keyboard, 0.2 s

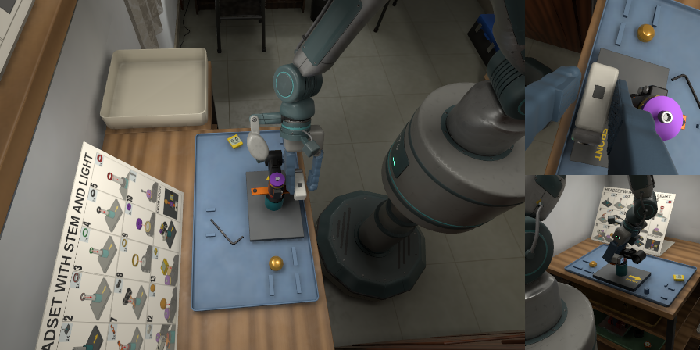R 97 674 339, 4 85 -53, -100 0 -8, 34. Camera 801, 3 88 48, 100 -3 0

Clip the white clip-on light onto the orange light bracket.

> a1 r12
